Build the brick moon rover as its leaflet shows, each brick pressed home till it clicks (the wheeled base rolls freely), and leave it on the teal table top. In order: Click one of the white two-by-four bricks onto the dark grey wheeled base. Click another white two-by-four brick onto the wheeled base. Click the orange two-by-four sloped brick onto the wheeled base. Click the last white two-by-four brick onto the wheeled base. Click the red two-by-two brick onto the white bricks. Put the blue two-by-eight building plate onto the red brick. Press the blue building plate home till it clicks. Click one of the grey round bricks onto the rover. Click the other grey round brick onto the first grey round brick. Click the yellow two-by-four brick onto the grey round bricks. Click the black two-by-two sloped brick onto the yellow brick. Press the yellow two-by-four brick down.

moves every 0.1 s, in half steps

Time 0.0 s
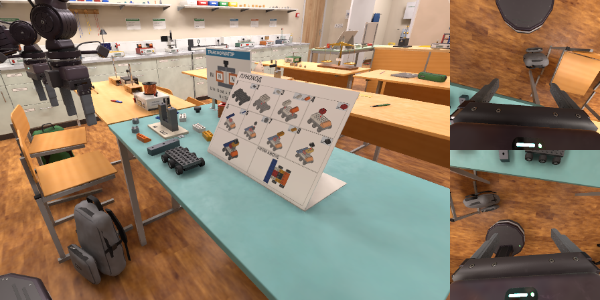C526 R408549404500600500575500433110e403451336 L348554466500600500425500567110e267518429

R498498500 L498498500
L498498502502502500500
L507492507506506497500
R496498498 L520482518513516493500
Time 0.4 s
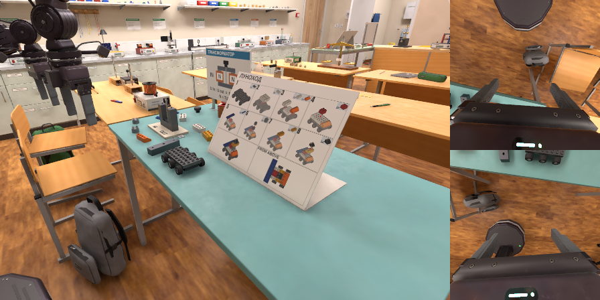C526 R408549404500600500575500433110e403451336 L350552467502600503428499569110e267517430

L535472528521526488500
L552460535529536485500
L564448537538548484500
L574438538546558483500
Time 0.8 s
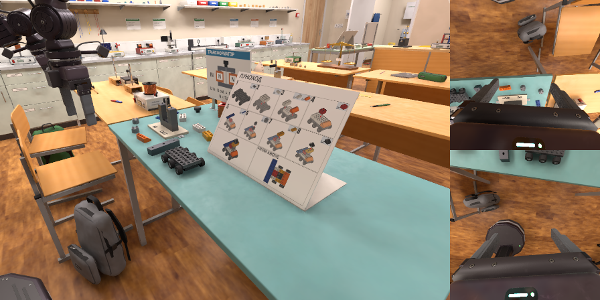C526 R408549404500600500575500433110e403451336 L363543475517595526453485587110e268515439

L580430532551566485500
L581426522555574488500
L578430512559582492500
L568442501560588500500
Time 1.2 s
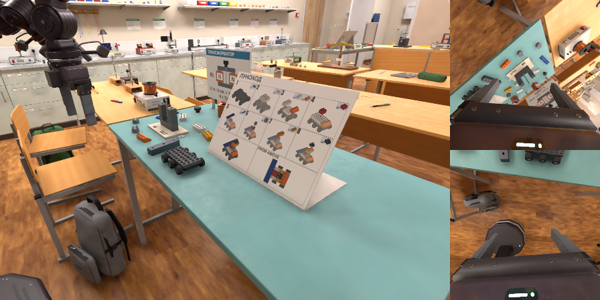C526 R408549404500600500575500433110e403451336 L381528479546577545504447585110e268507457

L553460492561592508500
L533482490560592518500
L506506497559590526500e482424580
L475530509554588534500e474412581
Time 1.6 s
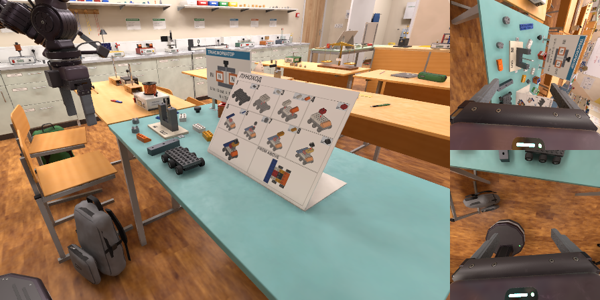C526 R408549404500600500575500433110e403451336 L387526478564566539559425530110e266492476

L443550528547582543500e467408572
L412560546539574548500e462408560
L384562563530566553500e457412549
L361560573520556556500e454414539
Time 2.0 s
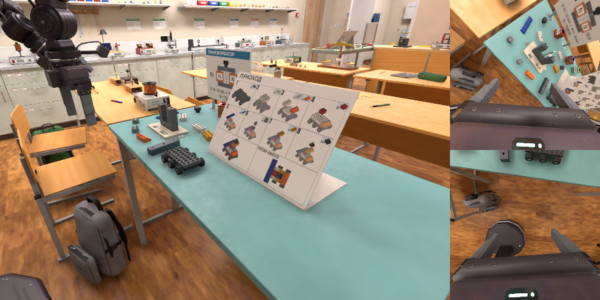C526 R408549404500600500575500433110e403451336 L370538487557578527582448476110e256472490

L345550577512546555500e453420529
L333538574504536554500e452426521
L330526564497528549500e451434513
L339514553493522543500e454444507
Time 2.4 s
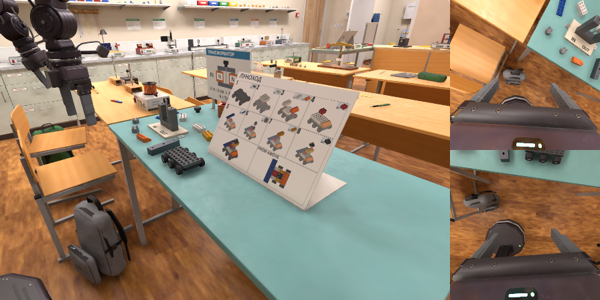C526 R408549404500600500575500433110e403451336 L330548505525595516584487448110e244456495

L349504538488516537500e460450502
L366498524485510530500e466460500
L387494514484506524500e468472497
L410494508486504520500e479480496
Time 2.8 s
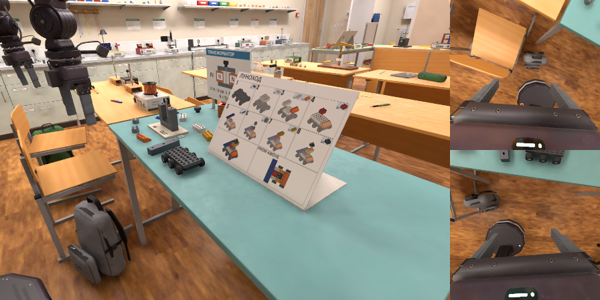C526 R408549404500600500575500433110e403451336 L302547510506600505582498442110e233446494

L434494503490502515500e488486499
L458496499493500509500e496492498
L479498496
L494498497
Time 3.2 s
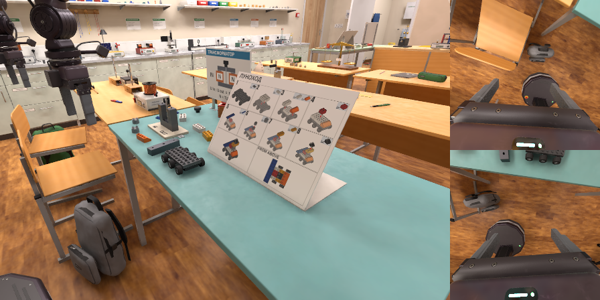C526 R408549404500600500575500433110e403450336 L294547511500600500581500442110e230444494

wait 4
L498498498
hold
L498498496
hold
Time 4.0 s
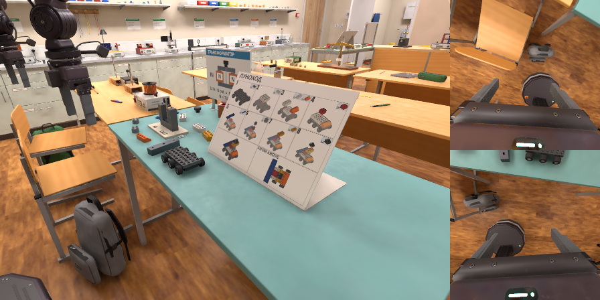C526 R408549404500600500575500433110e403450336 L294547510500600500581500442110e230444494

hold
hold
B495494494
B486484483
L501494492 B476473471
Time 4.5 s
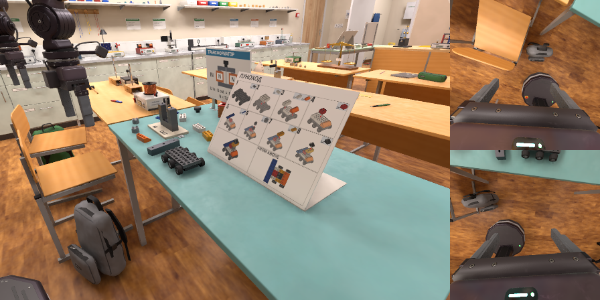C526 R409549399500600499573499432110e403450329 L298548508501600499580499440110e233444490

B468465463
B463461459
B464461459
B469466464
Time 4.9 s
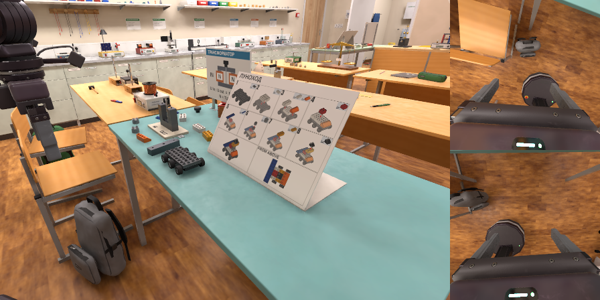C526 R413549362500600500565500424110e398450291 L315546482500600501573500432110e249444472

B477475473
L496508515498500500500 B487486485
L495506513 B498496495
B505501499
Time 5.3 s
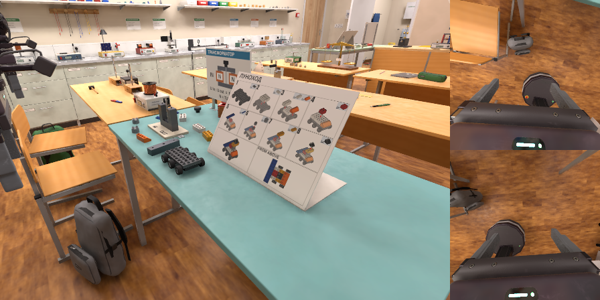C526 R413549340500600500560500420110e396451276 L323546467500600500568500427110e257444464

B509500499
B512498498
B516497497
B520496495
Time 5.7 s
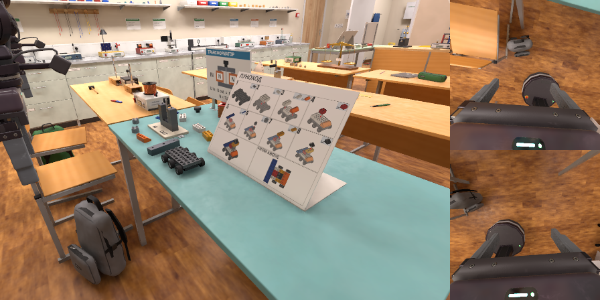C526 R418549343500600500559500420110e400451277 L328547470500600500568500426110e262444467

B525496494
B529496494
B532495494
B535495493
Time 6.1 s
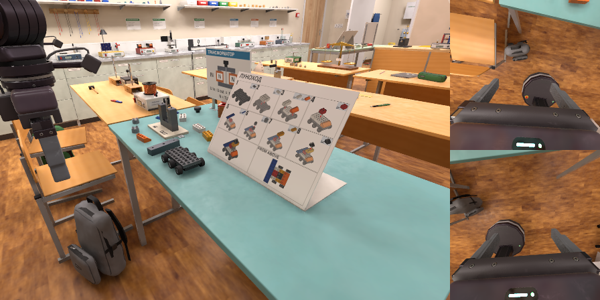C526 R429549346500600500558500418110e410451281 L343547475500600500566500425110e276444473

B538495492
B540494492
B542493491
B545493491
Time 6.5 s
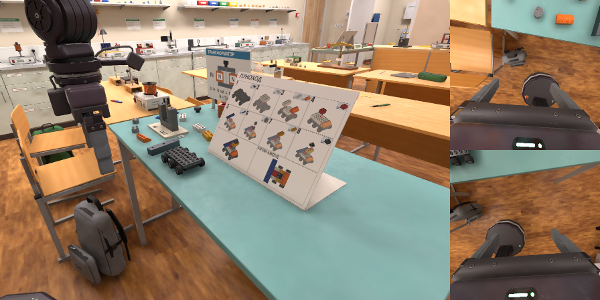C526 R443549350500600500556500417110e424451286 L359547481500600500565500424110e295444481

B547493490
B549492490
B550492490
B550493490
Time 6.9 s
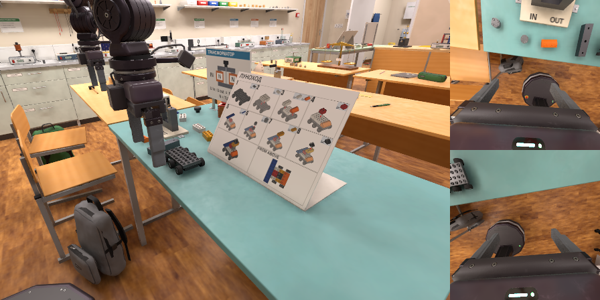C526 R466549355500600500553500415110e442451291 L386547489500600500562500422110e320444491

B550493489
B551492489
B550492490
B549492490
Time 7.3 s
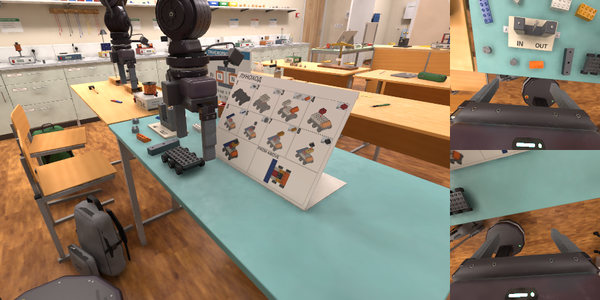C526 R486549360500600500550500414110e461450297 L411547496500600500559500420110e345444500

B549492490
B547493490
B545494490
B543494491
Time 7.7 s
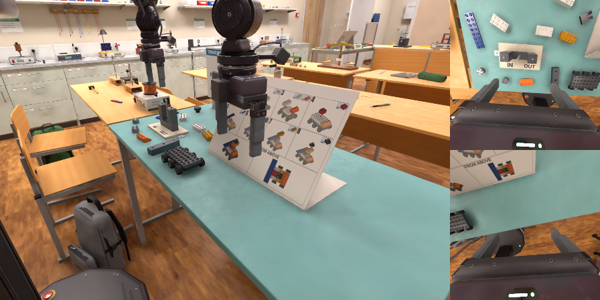C526 R506549363500600500547500412110e479450301 L436547502500600500557500418110e369444508

B540494492
B537494492
B535494493
B532495494
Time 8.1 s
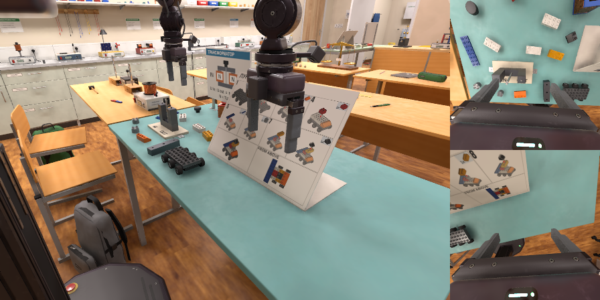C526 R520549365500600500546500411110e493450304 L453547505500600500555500416110e388444514

B528496494
B524497495
B520497496
B516497497
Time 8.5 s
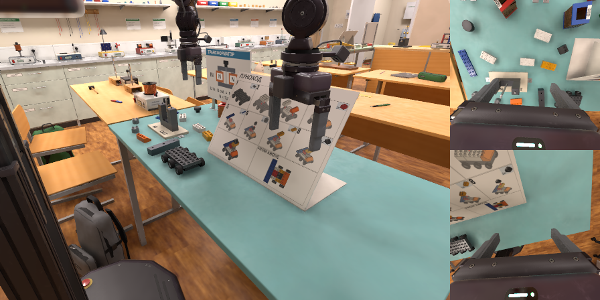C526 R533549367500600500544500410110e503450306 L468547508500600500553500415110e401444517

B512498497
B507499498
B503500499
hold
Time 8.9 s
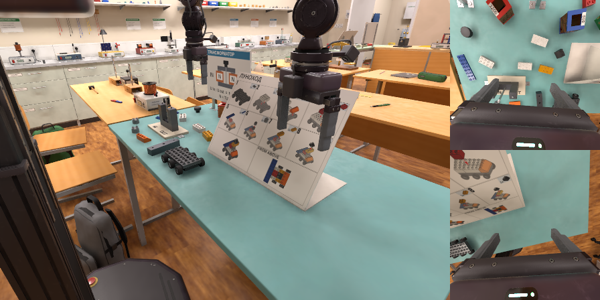C526 R536549367500600500543500410110e506450306 L472547509500600500553500415110e406444518

hold
hold
hold
hold
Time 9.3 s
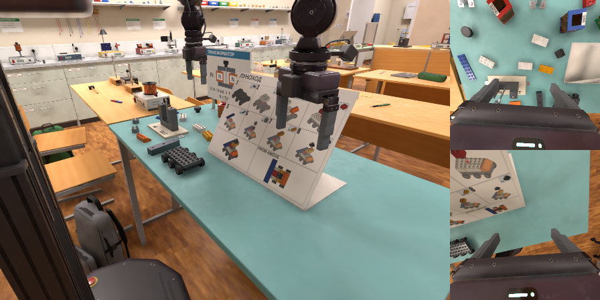C526 R536549367500600500543500410110e506450306 L472547509500600500553500415110e406444518

hold
hold
hold
R498506498e503508506 L498506500e506508499
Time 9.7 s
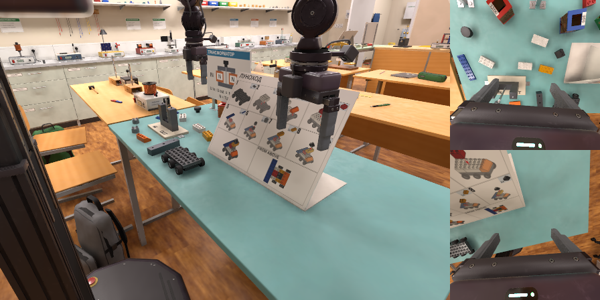C526 R536549367500600500543500410110e506450306 L472547509500600500553500415110e406444518

R498520500e503522506 L498520500e506524497
R498536500e503538506 L498536498e506538497
R500546500e503546506 L498546498e508544499
R500544498e503540506 L500544498e508538497
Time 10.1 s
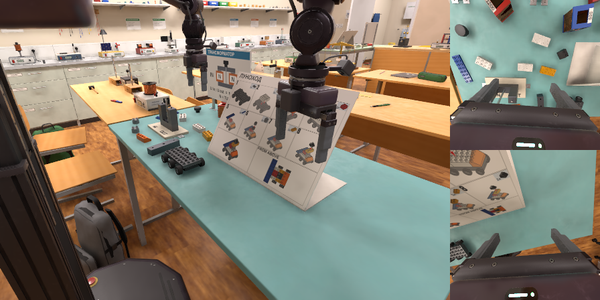C526 R536556367500600500543500410110e506458307 L472554509500600500553500415110e406451518

R498542498e503540506 L498542498e508540499
R496532498e503536506 L496532498e504536498
R496530498e503532506 L498530500e506532497
R498528500e503532506 L498530500e506532497
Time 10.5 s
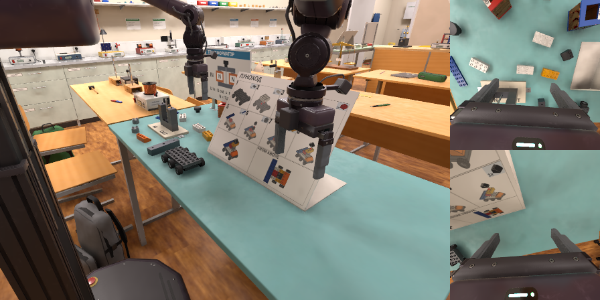C526 R536565367500600500543500410110e506466307 L472563509500600500553500415110e406459518

R498524500e502530504 L498524498e506530499
R498512500e502522502 L498510498e502522500
hold
hold
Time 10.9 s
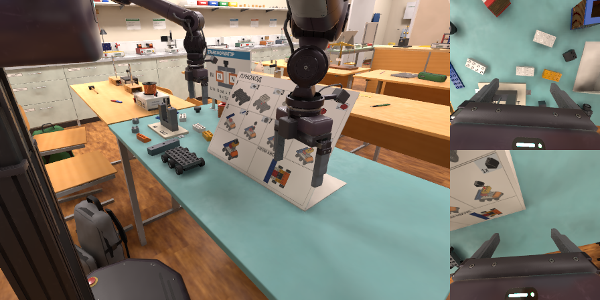C526 R536568367500600500543500410110e506470306 L472566509500600500553500415110e406464518

hold
L498502500
L498504500500500500468
L498516498
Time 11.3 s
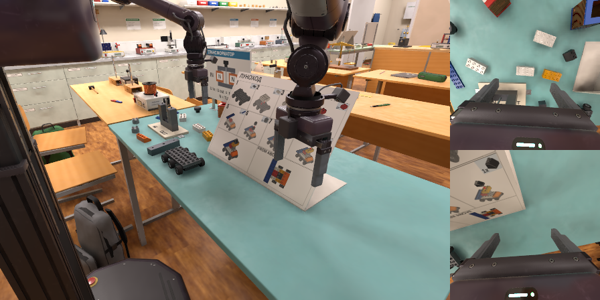C526 R536568367500600500543500410110e506470307 L472566509500600500553500415110e406464518

L496534496
L491556495
L491572493
L494566497
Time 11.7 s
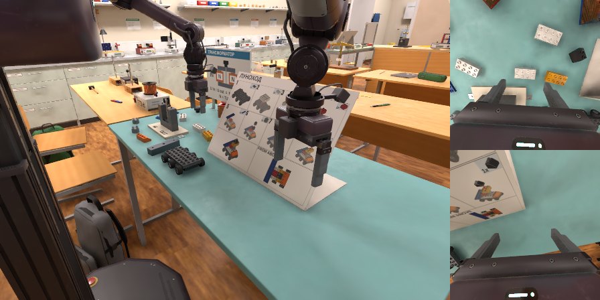C526 R536568367500600500543500410110e506470307 L471578508500600500553500415078e409469518

L496548498
L498524498
L498506498
hold
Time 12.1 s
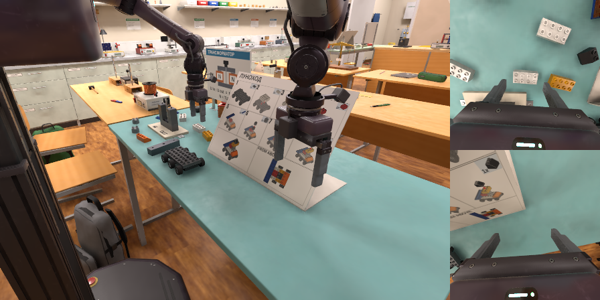C526 R536568367500600500543500410110e506470307 L470585508500600500553500415078e410472517

hold
L500510500
L500522500
L500534498
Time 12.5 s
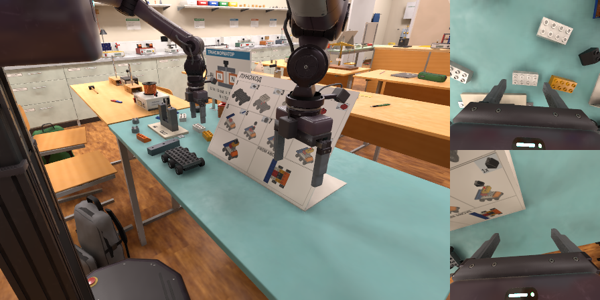C526 R536568367500600500543500410110e506470307 L471588508500600500553500415078e411473517

L500542498
L498536500
L498526500500500498460
L496514500500500500460
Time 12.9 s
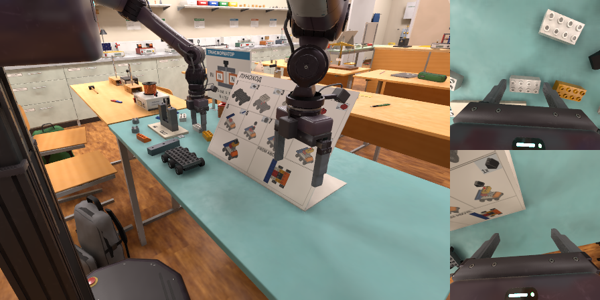C526 R536568367500600500543500410110e506470307 L471596508500600500553500415078e414477515

L498502500502500500460
hold
L498498498500500500460
L498498498500500500490
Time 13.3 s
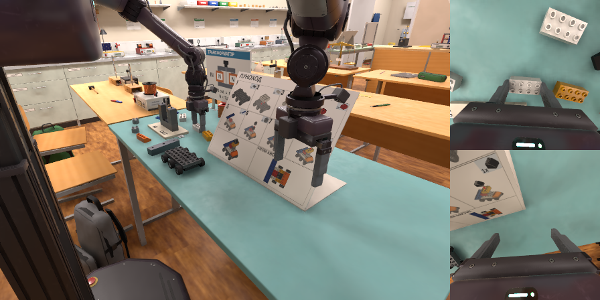C526 R536568367500600500543500410110e506470307 L471596508500600500553500415063e414478515

L498496498500500500490
L500482500500500500490
L506466499e500480502
L530456501e522480496
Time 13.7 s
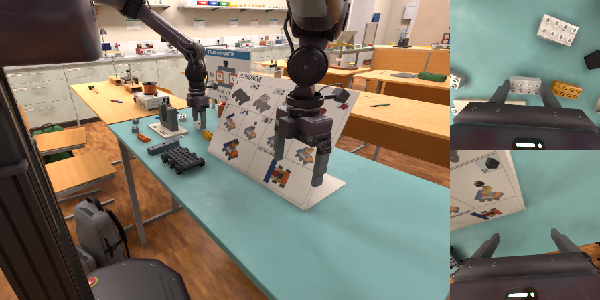C526 R536568367500600500543500410110e506470307 L472591508500600500553500415063e414475516

L552456494500498500500e541484488
L547464453500496500500
L527476411500496500500
L500484391500496500500
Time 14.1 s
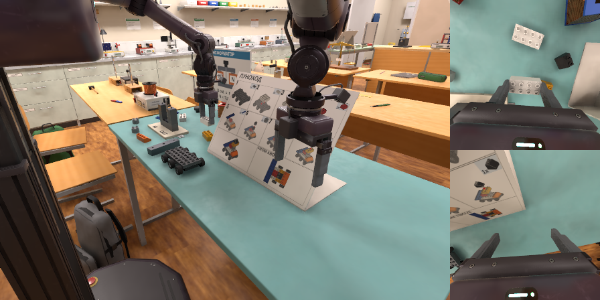C526 R536568367500600500543500410110e506470307 L481585495500600500555500417063e421473513

L480486387
L472488386500498500500
L470488387500498500500
L472488388498496500500e538508478
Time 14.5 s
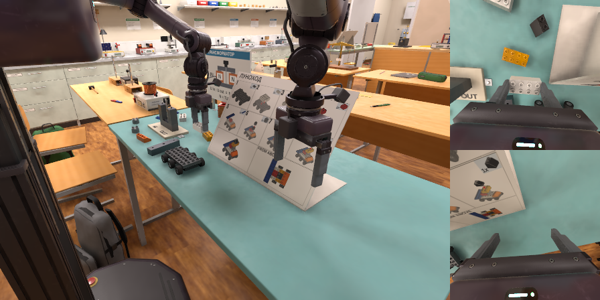C526 R536568367500600500543500410110e506470306 L475582470500600500557500418063e425475511

L472488388
L470488387500498500500
L468488391500498500500
L471498400500498500500
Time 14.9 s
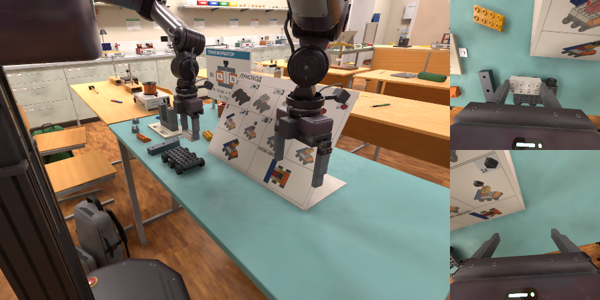C526 R536568367500600500543500410110e506470307 L469580445500600500559500419063e435478504

L477510414500498500500
L484522447
L494530481
L496520498
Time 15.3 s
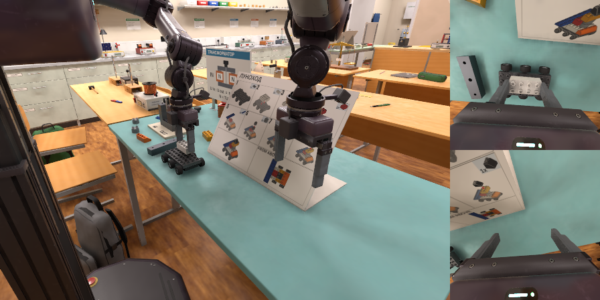C526 R536568367500600500543500410110e506470307 L467585435500600500559500419063e442484497

hold
hold
hold
L500508500500498500500
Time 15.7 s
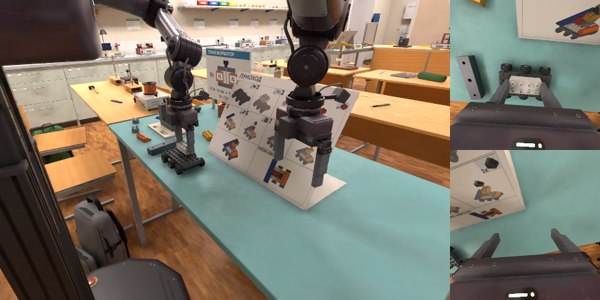C526 R536568367500600500543500410110e506470307 L467585435500600500559500420063e442484497

L500514500
L498510502
L498502502
hold
L498498500
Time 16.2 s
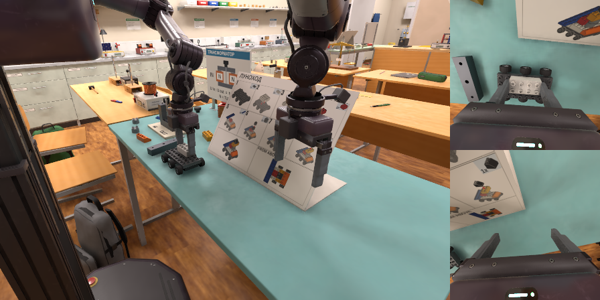C526 R536568367500600500543500410110e506470307 L467587435500600500560500420063e442486497

hold
L498502500
L498506500
L498508502
L496512502
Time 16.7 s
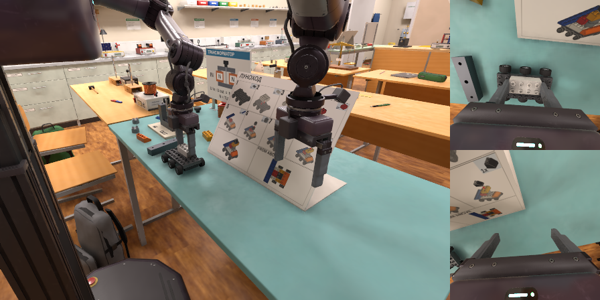C526 R536568367500600500543500410110e506470307 L467587435500600500560500420063e442486496

L496518502
L496522502
L494526505
L493530507
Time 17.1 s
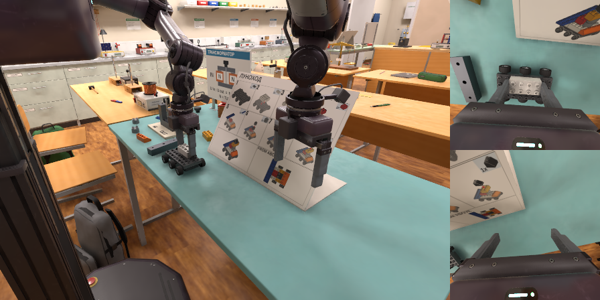C526 R536568367500600500543500410110e506470307 L467588435501600500560500420064e442486496

hold
hold
L495512507e502498500
L493502507
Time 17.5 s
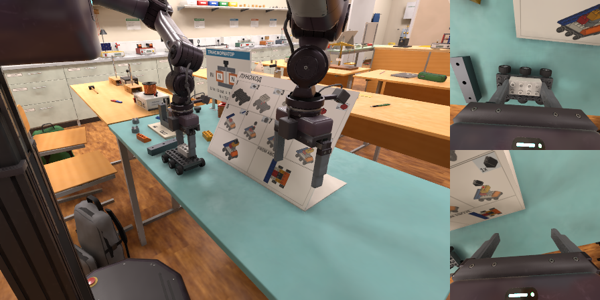C526 R536569367500600500543500410110e506470307 L467588435500600500560500420063e442486496

L494500503
hold
L498500500
hold
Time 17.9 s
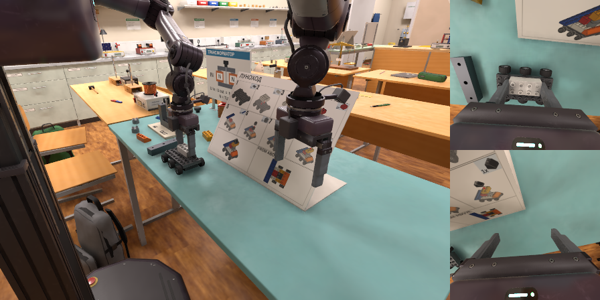C526 R536568367500600500543500410110e506470307 L467588435500600500560500420063e442485496

hold
hold
hold
L496500502
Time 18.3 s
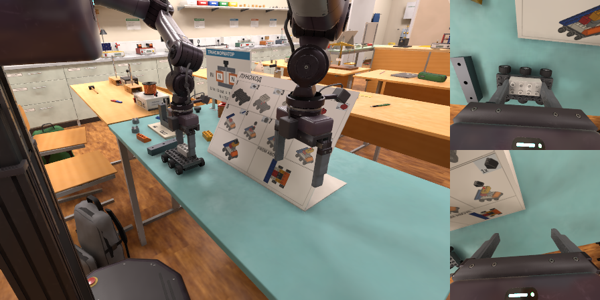C526 R536568367500600500543500410110e506470307 L467588435500600500560500420063e442485496

hold
hold
hold
L498502500
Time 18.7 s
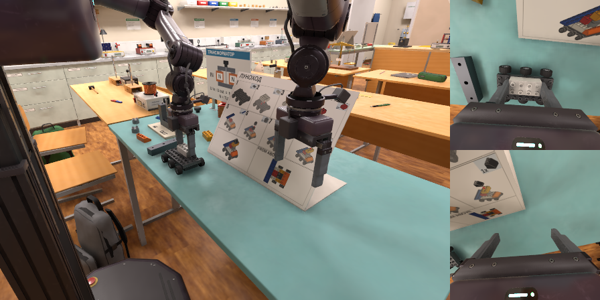C526 R536568367500600500543500410110e506470307 L467588436500600500560500420063e442485497

L498504502
L498510502
L496514502
L496520502
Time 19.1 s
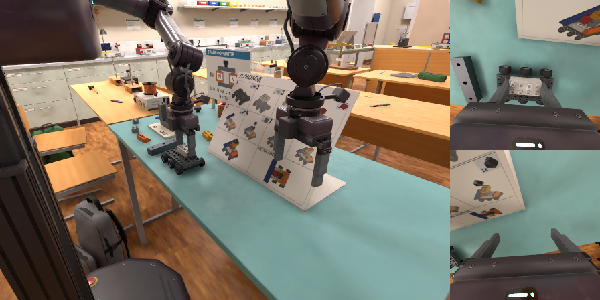C526 R536568367500600500543500410110e506470307 L467588435500600500560500420063e442486497

L496526504
L496526504
L495532507
hold
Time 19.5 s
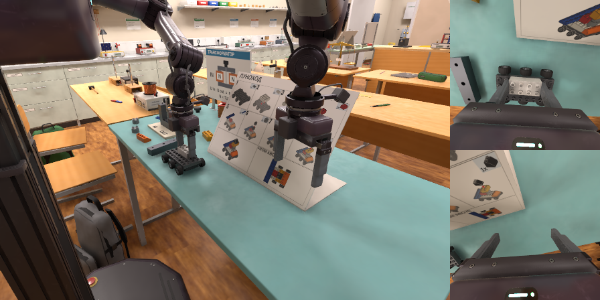C526 R536568367500600500543500410110e506470307 L467589435501600500560500420063e442486496

L493530507
L493516507
L493504507
L494500505
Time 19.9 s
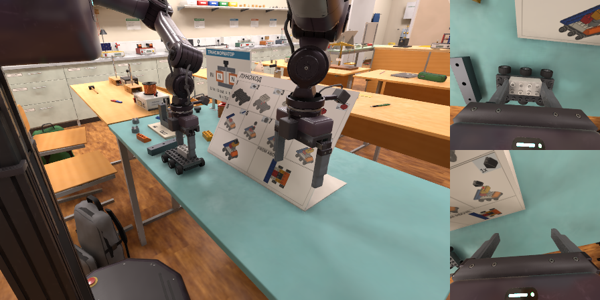C526 R536569367500600500543500410110e506470307 L467589435500600500560500420063e441486497

hold
hold
hold
L498500500500500500513
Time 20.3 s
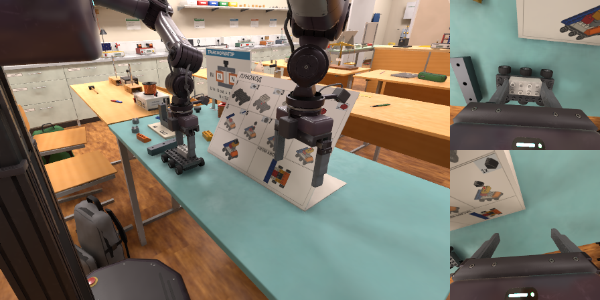C526 R536568367500600500543500410110e506470307 L467589436500600500560500420063e441486497

hold
hold
hold
hold
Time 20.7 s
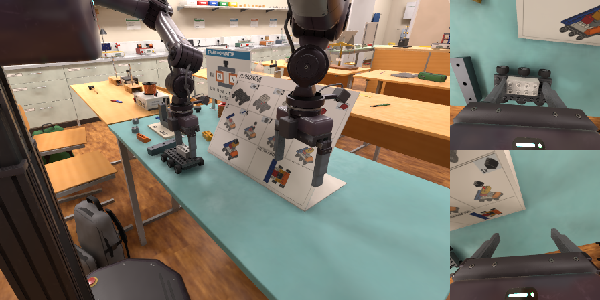C526 R536568367500600500543500410110e506470307 L467589436500600500560500420075e441486497

hold
L498496500
L498482500
L498462504500498500500
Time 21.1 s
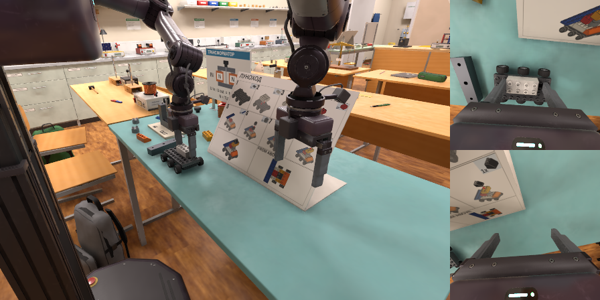C526 R536568367500600500543500410110e506470307 L467588436500600500560500420076e441485497

L498444516500486500503
L497438532500470500500
L500460558500448500500
L502490576500430500500
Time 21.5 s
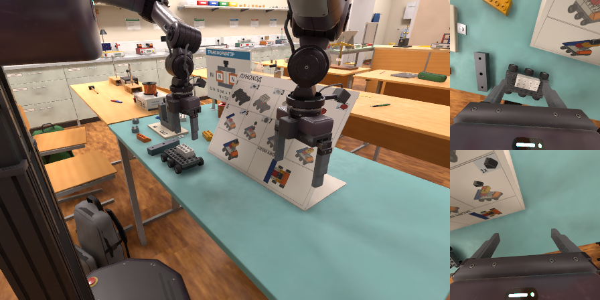C526 R536568367500600500543500410110e506470307 L467576443500600500577500436076e435480504

L501502584500424500500e444494538
L501504584500422500500e445492534
L505502584500422500500
L509502582500422500500
